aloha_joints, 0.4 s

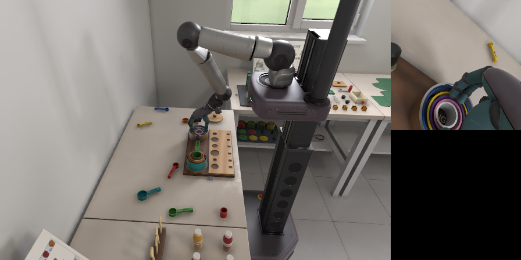R joints 5 80 -23 124 -26 -66 18, 360 -115 62, 0 0 -100, 100 0 0, 44, tips 15 17 124, 24 77 126, 7 76 125, -10 40 65, -21 39 59. Torso joints 889. Base. Camera 348 966 845, 2 -81 -59, -100 -4 2
[0.081, 1.400, -0.409, 2.171, -0.448, -1.160, 0.323, 0.46, 0.015, 0.017, 0.124, 0.024, 0.077, 0.126, 0.007, 0.076, 0.125, -0.010, 0.040, 0.065, -0.021, 0.039, 0.059, 0.889, 0.000, 0.000, 0.000]

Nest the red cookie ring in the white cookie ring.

[0.023, 1.243, -0.427, 2.272, -0.483, -1.101, 0.341, 0.39, 0.015, 0.021, 0.124, 0.023, 0.073, 0.125, 0.007, 0.074, 0.125, -0.010, 0.041, 0.066, -0.022, 0.039, 0.058, 0.890, 0.000, 0.000, 0.000]
